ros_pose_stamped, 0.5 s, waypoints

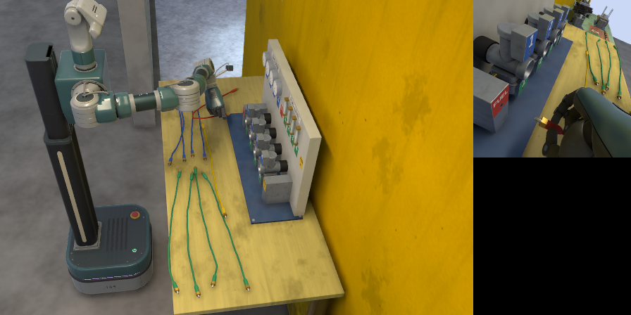R 567 86 75, 30 1 -95, 2 -100 0, 0, tips 18 39 106, 19 60 108, 6 45 62, -10 43 56, -22 42 51. Base. Camera 335 -1467 1295, 14 72 -68, 99 -15 5
pose: {position: {x: 0.5666, y: 0.0860, z: 0.0748}, orientation: {x: -0.988, y: -0.009, z: -0.154, w: 0.003}}
gripper: {position: 0.0000}
thumb: {thumb_x: 0.0179, thumb_y: 0.0387, thumb_z: 0.1056}
index: {index_x: 0.0186, index_y: 0.0598, index_z: 0.1076}
middle: {middle_x: 0.0063, middle_y: 0.0455, middle_z: 0.0624}
ring: {ring_x: -0.0100, ring_y: 0.0432, ring_z: 0.0555}
little: {little_x: -0.0220, little_y: 0.0416, little_z: 0.0505}
base: {forward: 0.0000, left: 0.0000, turn_left: 0.000}

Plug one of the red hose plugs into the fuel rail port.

pose: {position: {x: 0.5962, y: 0.0868, z: 0.0737}, orientation: {x: -0.990, y: -0.008, z: -0.137, w: 0.003}}
thumb: {thumb_x: 0.0200, thumb_y: 0.0577, thumb_z: 0.0931}
index: {index_x: 0.0222, index_y: 0.0403, index_z: 0.0950}
middle: {middle_x: 0.0064, middle_y: 0.0455, middle_z: 0.0623}
ring: {ring_x: -0.0102, ring_y: 0.0434, ring_z: 0.0554}
little: {little_x: -0.0215, little_y: 0.0416, little_z: 0.0505}
base: {forward: -0.0001, left: -0.0001, turn_left: 0.000}
